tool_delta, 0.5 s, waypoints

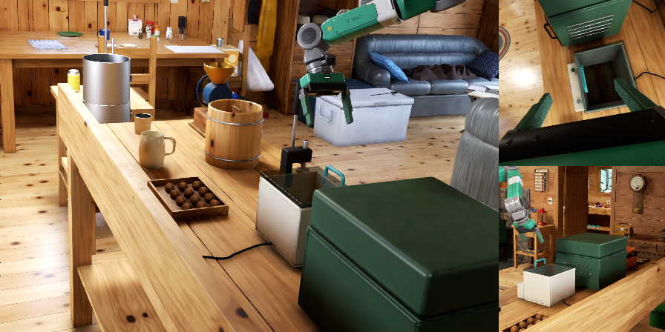R 244 423 1544, 23 83 -51, -90 -1 -43, 110. Base. Camera 751, 3 34 94, 100 -8 0

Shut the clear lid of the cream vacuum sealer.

R502500498500500500500 B500500500
